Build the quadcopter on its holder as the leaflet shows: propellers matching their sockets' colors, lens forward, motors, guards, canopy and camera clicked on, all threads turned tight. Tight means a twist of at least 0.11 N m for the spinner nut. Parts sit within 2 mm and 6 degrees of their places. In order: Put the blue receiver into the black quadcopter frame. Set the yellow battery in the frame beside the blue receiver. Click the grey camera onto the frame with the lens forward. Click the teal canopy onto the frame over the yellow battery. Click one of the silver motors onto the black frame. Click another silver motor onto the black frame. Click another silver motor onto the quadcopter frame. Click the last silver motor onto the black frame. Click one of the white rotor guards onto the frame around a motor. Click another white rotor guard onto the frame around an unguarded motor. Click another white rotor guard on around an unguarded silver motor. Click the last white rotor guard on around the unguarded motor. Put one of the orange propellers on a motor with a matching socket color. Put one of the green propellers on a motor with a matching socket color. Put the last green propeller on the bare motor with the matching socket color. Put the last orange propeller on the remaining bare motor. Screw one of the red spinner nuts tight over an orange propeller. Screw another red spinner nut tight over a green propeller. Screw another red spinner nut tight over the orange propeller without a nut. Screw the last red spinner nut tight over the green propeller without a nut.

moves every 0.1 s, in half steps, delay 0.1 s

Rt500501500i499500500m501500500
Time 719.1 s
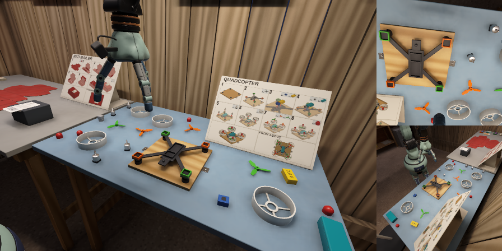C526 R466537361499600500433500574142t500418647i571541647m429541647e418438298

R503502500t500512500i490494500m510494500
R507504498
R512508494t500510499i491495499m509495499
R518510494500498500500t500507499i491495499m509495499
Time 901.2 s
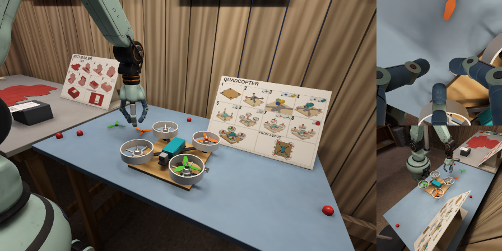C526 R451577409501600499596499470028t500479646i519511647m481511647e430449353

R423524582502496501500
R424526583502496501500
R427528580503494502500
R429532577
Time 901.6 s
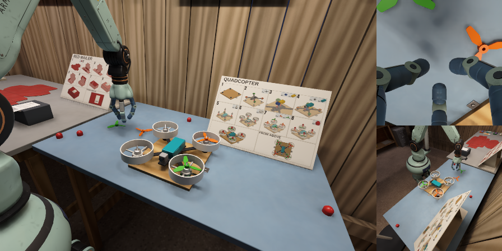C526 R434583427501600499596499474028t500479646i519511647m481511647e425456365

R438534566502496501500
R448534553
R463534540502498501500
R477530525
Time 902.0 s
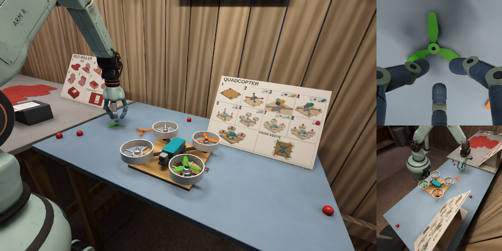C526 R422590440500600499597499476028t500479646i519511647m481511647e420465376

R488522511
R498512503503498500500
hold
R500500500500500500500
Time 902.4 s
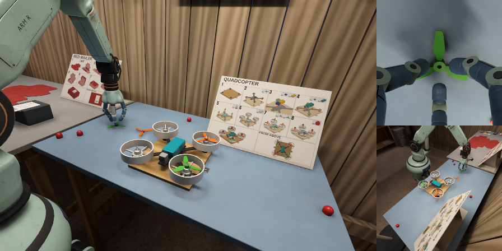C526 R420594442500600500597500478028t500479646i519511647m481511647e419469380

R500500500
hold
R500502500
R500510500
R500518500
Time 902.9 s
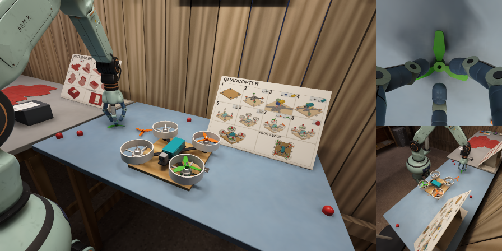C526 R419594442500600500597500477028t500479646i519511647m481511647e419469380

R500520500
R500518500
R500512500
R500506500
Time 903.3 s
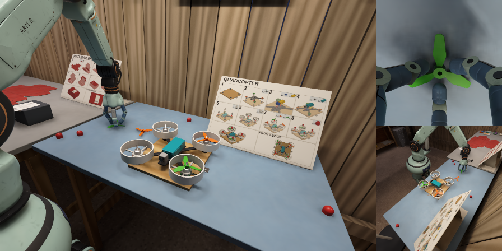C526 R419598442500600500597500477028t500479646i519511647m481511647e419472382

hold
Rt500499500
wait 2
Rt500504500i495498500m504498500
hold
Rt500505500m504498500
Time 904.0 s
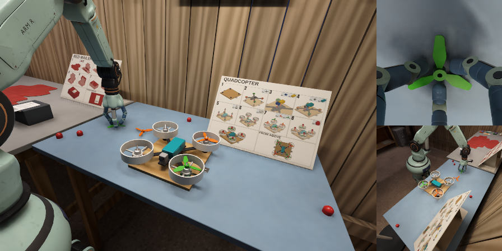C526 R419599442500600500597500477026t500479646i519510647m482511646e419472382

Rt500505500i495497500m504497500
Rt500504500m504498500
Rt500505500i496497500m504498500
Rt500505500i495497500m504497500
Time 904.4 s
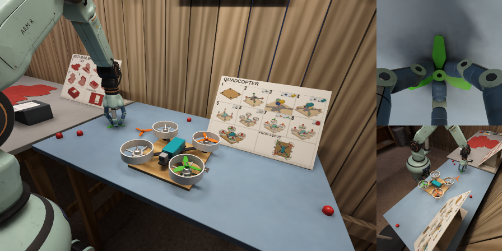C526 R419599442500600500597500477014t500485646i513507647m486508647e419472382

Rt500502499i496498498m503498498
Rt500505497i492495495m508496495
Rt500508495i488493492m511494493
R500494500i489494493
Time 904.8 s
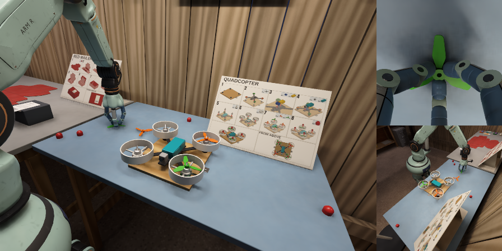C526 R419598442500600500597500477012t500486647i512507647m488507646e419472382

R501480498i490494494
R505462497
R513446493500502500500
R531436486500506500500
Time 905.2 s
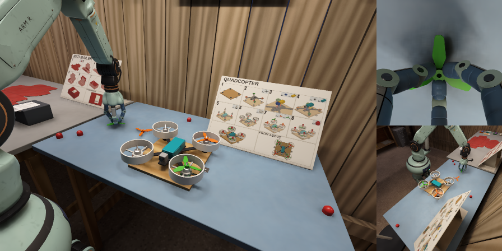C526 R420594442500600500597500477011t500487646i511507646m488507646e419469380

R553436475500508500500
R570444466500508500500
R581458462499508502500
R588470460497508500500
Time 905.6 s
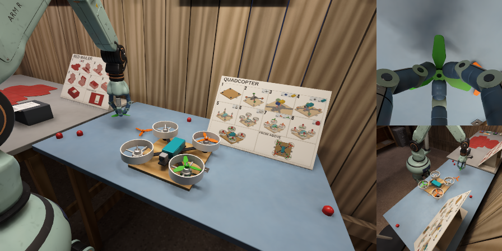C526 R430581437500600501596500472011t500487646i511507646m488507646e423461371

R592480458498508499500
R592488458498508499500
R593490456498510499500
R593494456500508500500
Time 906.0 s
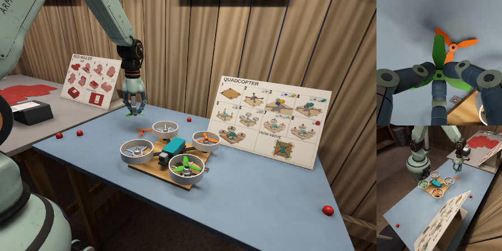C526 R450576428500600500594501467011t500487646i511507646m488507646e430457364

R593496456501508498500
R588496460500508497500
R576498466498506499500
R562500470498506499500
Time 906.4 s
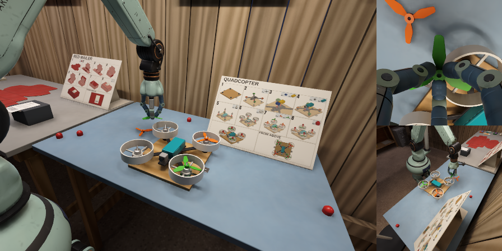C526 R470575418500600501592501461011t500487646i511507646m488507646e437456360

R549500477498506499500
R535502485
R520504491
R509504495
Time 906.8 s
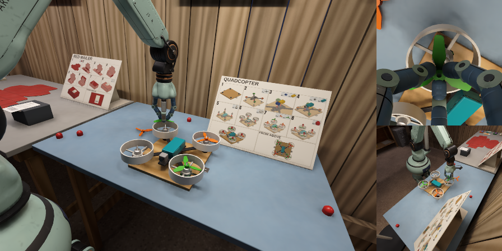C526 R482575413500600500590500457011t500487646i511507646m488507646e442456358

R504502498
R503502500
hold
hold
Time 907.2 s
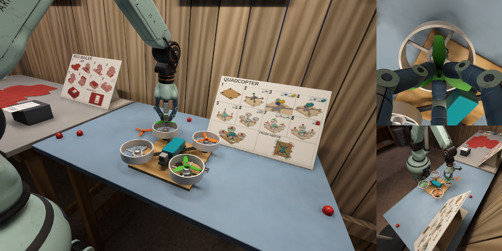C526 R483575412500600500590500457011t500487646i511507646m488507646e442457358

hold
R497504498503500500500
R495508496504500501500
R497506498504500501500
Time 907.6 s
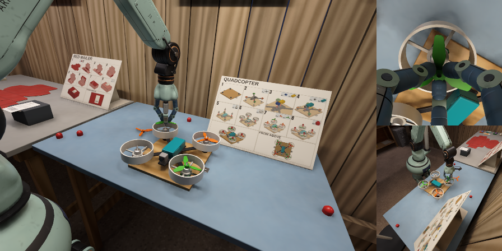C526 R483576412500600501590501457011t500487646i511507646m488507646e442457358

R498506499503500502500
R500508500
R500510500
R500512500
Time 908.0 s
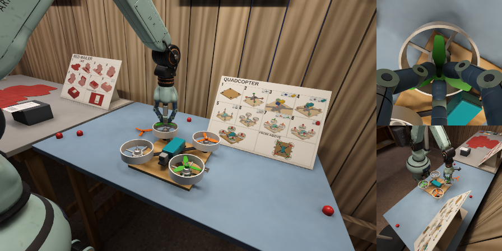C526 R482578412499600503590502457011t500487646i511507646m488507646e443457358

R500516500
R500516500
R500516500
R500514500
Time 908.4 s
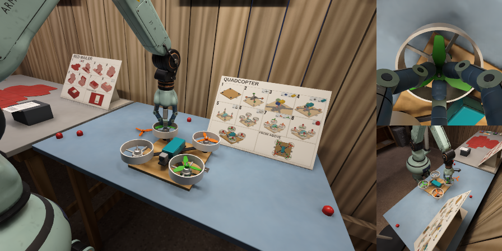C526 R482581412499600503590502457011t500487646i511507646m488507646e444458359

R500510500
hold
hold
hold
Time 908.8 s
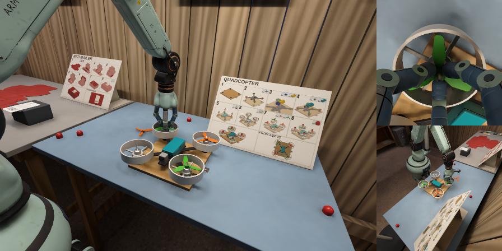C526 R482583412499600503590502457010t500487646i511507646m488507646e444459360

R500502500t500504498i495496498m505498498
Rt500501500i499500500m501500500
Rt500498500i502501500m498501500
R500498500t500496500i503502500m496502500
R500486500t500493500i507504500m494504500
R499472502500498500500t500493500m494503500
R492460504500494500500t500496500m497502500
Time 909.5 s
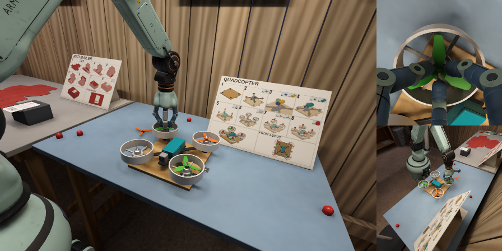C526 R482581412499600503590502457019t500482646i515509647m485509646e444458360

R484456510500490500500
R464472523498476499500
R444494535498462499500
R431514545498450499500
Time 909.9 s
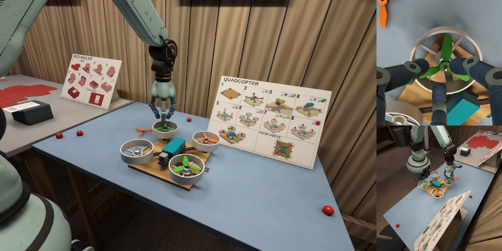C526 R478573415499600503594502467028t500478646i519511647m482511646e440455357

R425530550498444499500m499500501
R427542547498442499500
R434550542498444499500
R450554531500452500500
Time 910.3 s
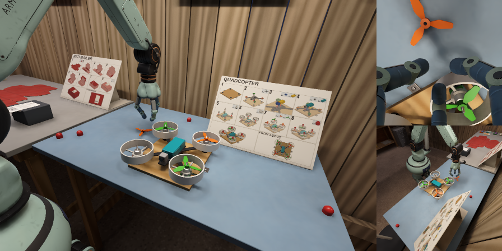C526 R462579425500600501600500507028t500478646i519511647m481511647e436459365

R467554520500460500500
R483546512500470500500
R492536507500478500500
R499522502500486500500
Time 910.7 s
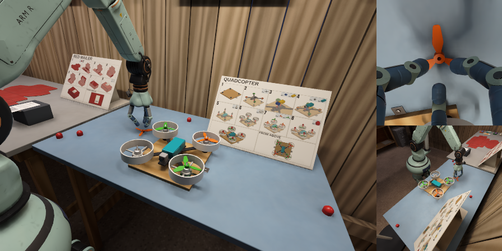C526 R454591430500600500593500538028t500478646i519511647m481511647e434465372

R500508500
R500502500
hold
hold
R501510498
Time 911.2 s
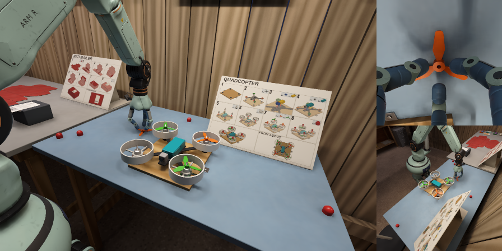C526 R454594430500600500590500543028t500478646i519511647m481511647e435467374

R501518498503502500500
R500522500
R500520500500500500500
R500512500
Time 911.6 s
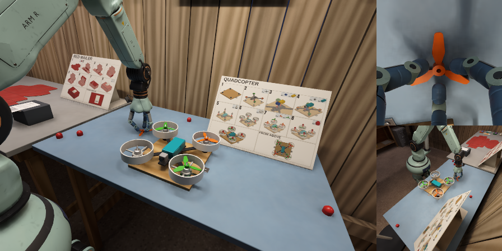C526 R454597430500600501591500543028t500478646i519511647m481511647e435468375

R500504500
hold
R500502500
Rm501500499
hold
Rt500505500i495497500m505498500
Rm504498500
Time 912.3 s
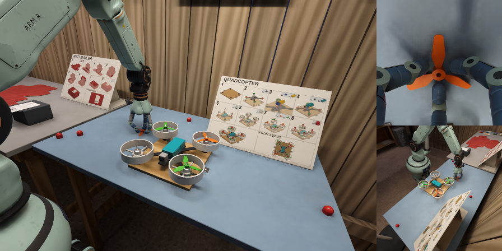C526 R454598430500600500590500543028t500478646i519511647m481511646e436469376

Rt500505500i495497500
Rt500505500i495497500m504497500
Rt500505500i495497500m504498500
Rt500505500i495497500m504498500
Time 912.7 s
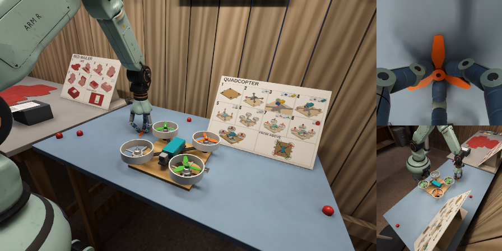C526 R454598430500600501590500543017t500484646i514508647m485508646e436469376

Rt500501500i498499499m501499500
Rt500503498i494497497m505497497
Rt500506496i490494494m509494494
Rt500508495i488493493m511493493
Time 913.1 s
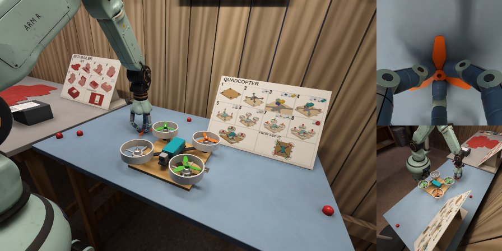C526 R454598430500600501590500543012t500487647i512507647m487507647e436469376

R500498500t500508496i489494494m510494494
R500486500
R500468497500502500500
R501446493500510500500
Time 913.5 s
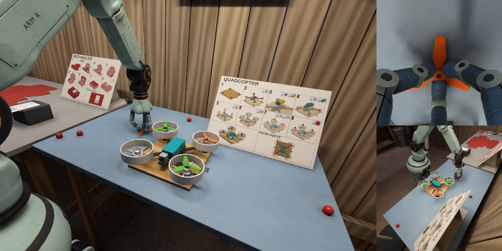C526 R454596430500600500590500543010t500487646i511506646m488507646e435468375

R502432481500520500500
R507428459500528500500
R510430439500534500500
R514444422499538502500
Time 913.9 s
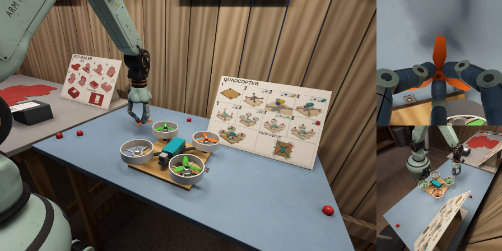C526 R455582423500600501596499527010t500487646i511506646m488507646e433459366

R515464410499538502500
R516480403499538502500
R515488397497538500500
R515496400498538499500
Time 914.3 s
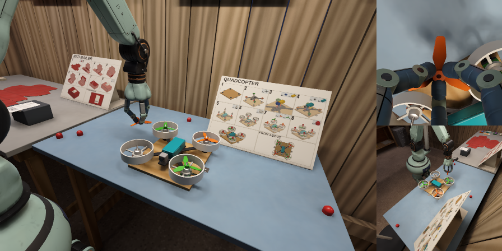C526 R458574403500600501600500498010t500487646i511506646m488507646e431449351

R515500400498538499500
R515502407497534500500
R515502417499530502500
R512504433500524500500
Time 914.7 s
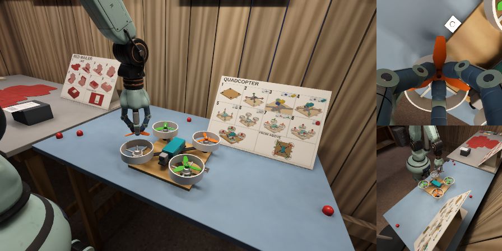C526 R462574382500600501596500471010t500487646i511506646m488507646e428443340

R508504448498518499500
R503504467497512500500
R504506482497508500500
R502506491
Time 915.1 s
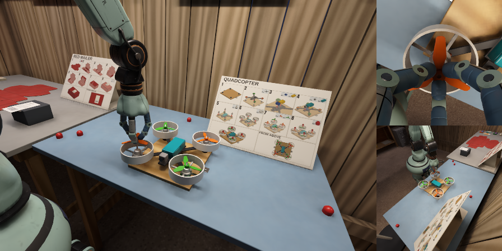C526 R463575372500600501591501459010t500487646i511506646m488507646e427442335

R501504496498502499500
hold
hold
hold
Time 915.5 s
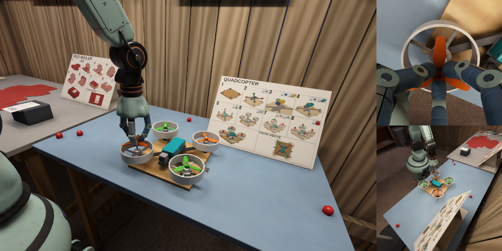C526 R463576371500600500591500457010t500487646i511506646m488507646e427442335

R502502501503496500500
R503504500503494500500
R503504500501494498500
R502504501501496498500
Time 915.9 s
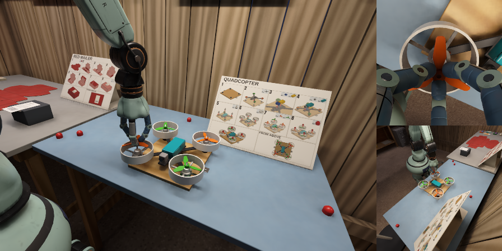C526 R464576371501600501592500460010t500487646i511506646m488507646e427442335

R500506500
R500510500
R500514500
R500516500
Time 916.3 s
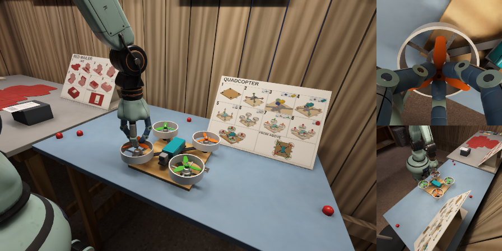C526 R464578371501600502592500461010t500487646i511506646m488507646e428442336

R500516500
R500516500
R500514500
R500510500
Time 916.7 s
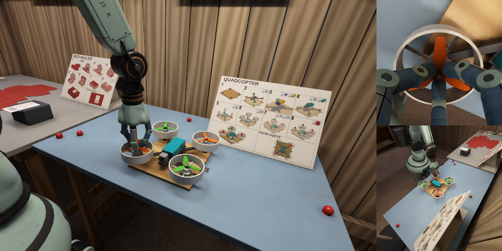C526 R464581371501600502592500461010t500487646i511506646m488507646e430444339

hold
hold
R500502500t500506497i493495496m508496496
Rt500502499i498498499m503499499
Rt500499500i501501500m499501500
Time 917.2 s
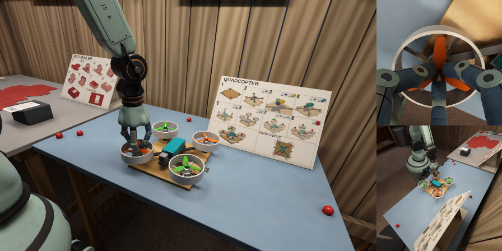C526 R464582371501600502592500461010t500487646i511506646m488507646e431444340

R500496500t500497500i503502500m497501500
R500484500t500495500i504503500m496502500
R497470500500498500500t500489500i510506500m490506500
R487458507500494500500i508505500m493505500
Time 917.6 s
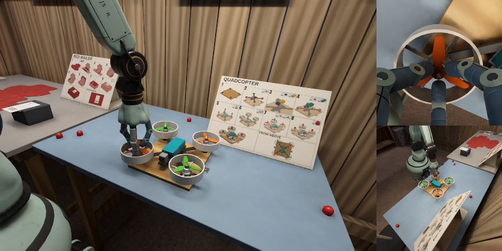C526 R464580371501600502592500461019t500482646i515509646m484508646e430443338

R472454516500488500500
R451468530500478500500
R432484541499470502500
R422496548499466502500
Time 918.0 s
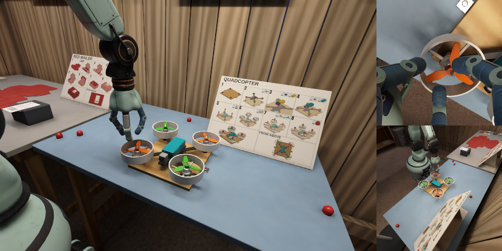C526 R455572376501600502596499474035t500474646i522513646m478513646e423440332

R417504549500462500500
R416510551500462500500
R415512553500462503500
R416516551500462503500
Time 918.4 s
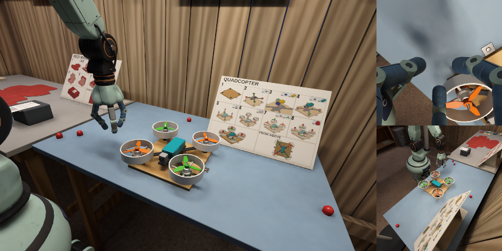C526 R438573387502600501600498501035t500474646i522513646m478513646e421441334

R417518549500462503500
R415520550499460502500
R415522550499460502500
R417522549500462503500
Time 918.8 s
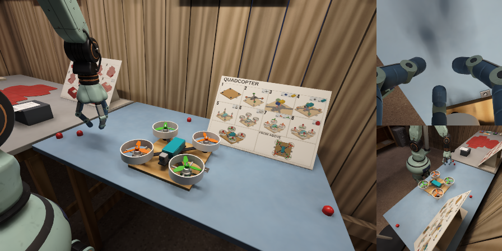C526 R419577398501600500595499530035t500474646i522513646m478513646e419444344

R417524549502462501500
R417526549502462501500
R422528548500464503500
R432530541500468503500
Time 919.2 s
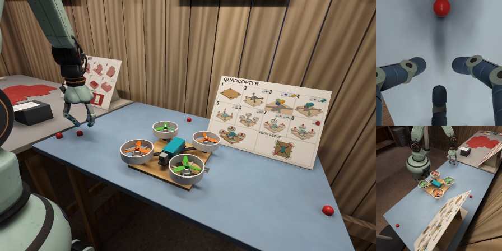C526 R402582409501600500583499556035t500474646i522513646m478513646e414449355

R443532534500472503500
R460530525502478501500
R475526516502484501500
R487518507502490501500
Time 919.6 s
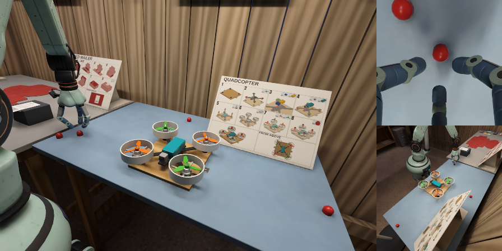C526 R391588415501600500570499571035t500474646i522513646m478513646e408455365

R496510502500496500500
hold
hold
hold
R500514500
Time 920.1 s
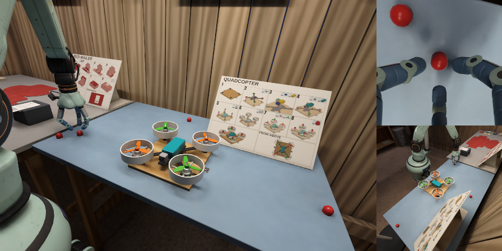C526 R390590416500600500568499573035t500474646i522513646m478513646e407457367

R500526500
R502532501
R502528501
R500518500
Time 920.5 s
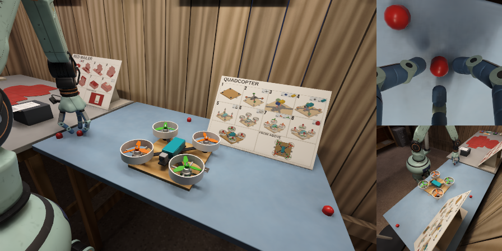C526 R390595416500600500568500573035t500474646i522513646m478513646e406459370

R500508500
R500504500
hold
hold
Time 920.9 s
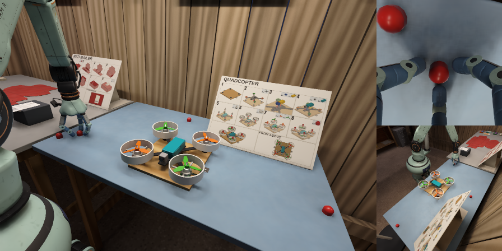C526 R390598416500600500568499573035t500474646i522513646m478513646e406461372

Rt500504500i496498500m503498500
hold
Ri496498500
Rt500504500i496497500m503498500
Ri496497500m503498500
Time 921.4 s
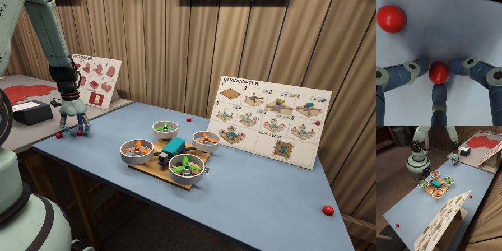C526 R390598416500600500568499573028t500478646i518511646m481511646e406461372

Rt500504500i496497500m503498500
Rt500504500i496498500m503498500
Rt500499500i498499499m501500500
Rt500505497i492495495m508496496
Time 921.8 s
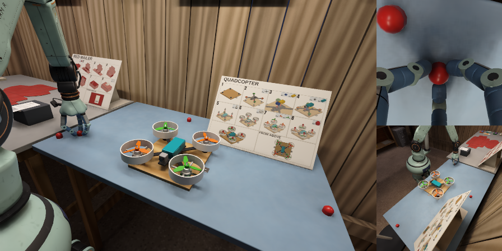C526 R390598416500600500568499573021t500482647i515509647m483510647e406461372

Rt500511495i485491491m514492492
R500498500t500515493i482490489m518490489
R500486500499498502500
R501470498499494502500m517490491
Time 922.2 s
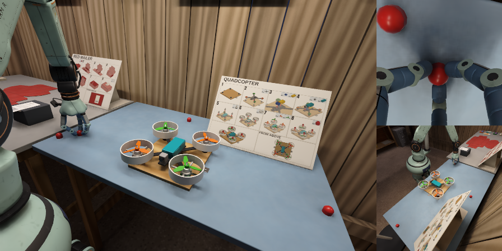C526 R390597416500600500568500573018t500483646i513508646m484509645e406461372

R509452495500480500500t500513494
R517442488501462498500t500508496i489493494m511493494
R533442478500446500500t500509496i488493494m512493494
R549446470498434499500t500511495i486492492m514492492
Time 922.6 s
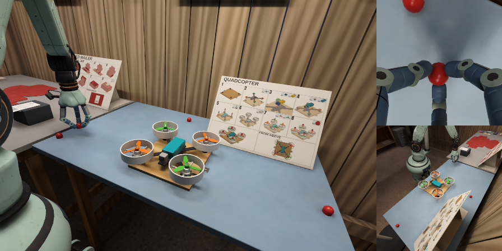C526 R392586414500600501551499586018t500482646i514508646m484509646e408455365

R560456466498430499500t500513494i484491491m516491491
R567466461498426499500i483490490m517490491
R569476458500426497500t500514493m516489490
R569482458500428497500i485492491m515487490
